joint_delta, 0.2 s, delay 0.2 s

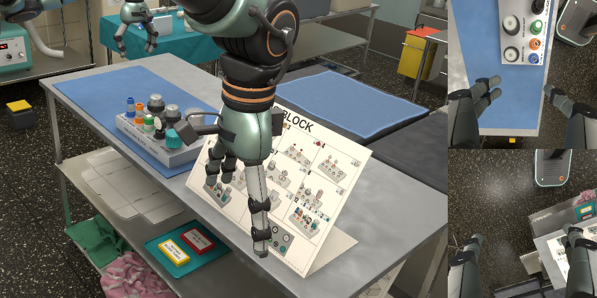R joints -14 129 120 118 -59 -63, 410 -384 363, 0 0 -100, 0 100 0, 126, tips 0 -75 146, 12 74 147, -12 74 147. L joints 17 60 87 59 -105 17, 455 553 248, 0 0 -100, -94 -33 0, 69, tips 0 44 145, 12 -42 146, -12 -42 146. Torso joints 861. Base. Camera 207 -831 736, 32 80 -51, 94 -34 6

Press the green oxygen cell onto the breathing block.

Rt500500500i500500500m500500500 L507510468499509470500t500500500i500500500m500500500 B500500500
